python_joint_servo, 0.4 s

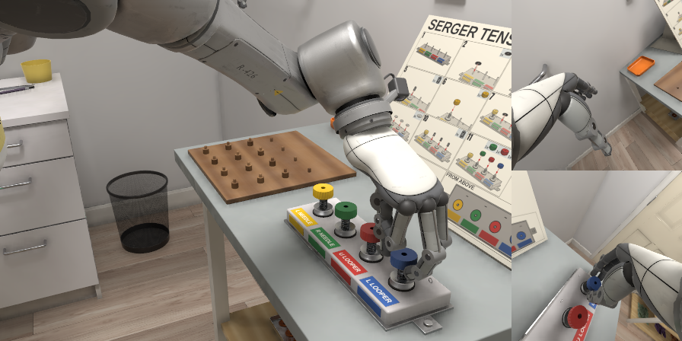R joints 106 72 -120 108 75 -81 131, 651 -453 885, -1 0 -100, 25 -97 0, 31, tips 15 27 134, 27 74 136, 7 74 135, -11 46 60. L joints 62 77 -23 123 79 -98 55, 584 339 1087, 0 0 -100, -100 0 0, 104, tips 9 10 133, 25 -112 135, 6 -113 135, -11 -113 131. Torso joints 571. Base. Camera 381 -900 1222, 20 89 -41, 97 -24 -4
right.servo_j([1.858, 1.264, -2.100, 1.877, 1.315, -1.414, 2.279])
right.gripper.move(0.031)
right.move_thumb(0.015, 0.027, 0.134)
right.move_index(0.027, 0.074, 0.136)
right.move_middle(0.007, 0.074, 0.135)
right.move_ring(-0.011, 0.046, 0.060)
left.servo_j([1.084, 1.349, -0.407, 2.150, 1.373, -1.707, 0.959])
left.gripper.move(0.104)
left.move_thumb(0.009, 0.010, 0.133)
left.move_index(0.025, -0.112, 0.135)
left.move_middle(0.006, -0.113, 0.135)
left.move_ring(-0.011, -0.113, 0.131)
torso.move(0.571)
base.move(0.000, 0.000, 0.000)

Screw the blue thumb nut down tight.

right.servo_j([1.828, 1.523, -2.134, 2.007, 0.994, -0.840, 1.514])
right.move_thumb(0.015, 0.028, 0.134)
right.move_index(0.026, 0.075, 0.136)
right.move_ring(-0.011, 0.044, 0.070)
left.servo_j([1.083, 1.348, -0.409, 2.149, 1.370, -1.706, 0.958])
